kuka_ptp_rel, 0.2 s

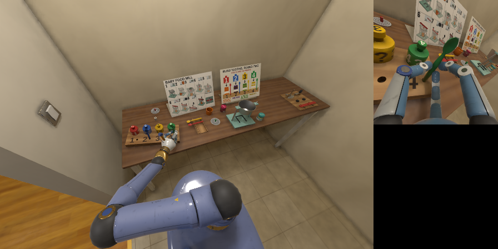R joints -92 85 -53 123 -84 23 -78, 524 92 92, 85 -49 -20, -51 -86 -2, 14, tips 0 -17 147, 12 7 146, -12 7 145. Torso joints 564. Base. Head -14 50. Camera 15 133 784, 62 -16 -77, -24 -97 0

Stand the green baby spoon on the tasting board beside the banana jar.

PTP_REL {A1 0.20, A2 0.59, A3 0.58, A4 -0.45, A5 0.34, A6 0.28, A7 0.27}
GRIP(0.5)
